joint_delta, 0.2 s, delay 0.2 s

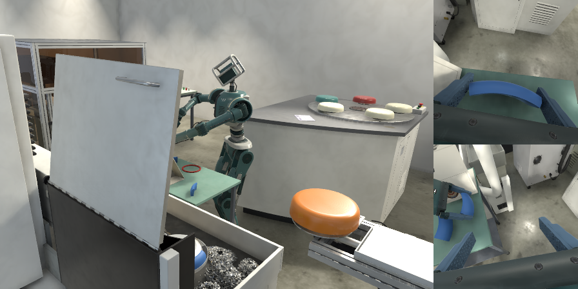R joints 57 76 -79 124 38 -39 -133, 480 -266 978, 69 25 -68, 36 -93 2, 110. L joints 70 5 -105 48 -64 27 -42, 598 -68 842, 27 -61 -74, -91 -41 1, 107. Torso joints 465. Base. Camera 1010 2304 1747, -34 -89 -32, -94 34 3

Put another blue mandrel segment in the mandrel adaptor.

R371572508493260762601500 L572583491646484467587490 B500500500
